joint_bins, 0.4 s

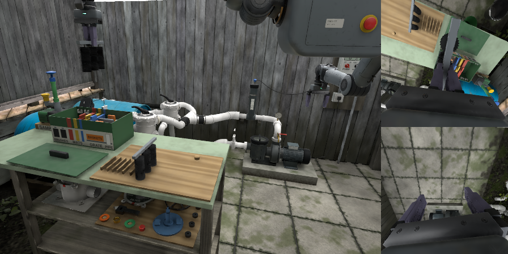R joints 27 2 3 72 -1 -99 -3, 583 -280 1023, 0 0 -100, 0 100 0, 94. L joints -14 125 -75 52 3 71 100, 143 889 1362, 0 0 -100, 4 100 0, 13. Torso joints 652. Base. Camera -855 408 1373, 94 6 -35, 7 -100 2

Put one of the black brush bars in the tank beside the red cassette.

128 128 128 128 128 128 128 255 128 128 128 129 128 127 128 23 128 146 222 115
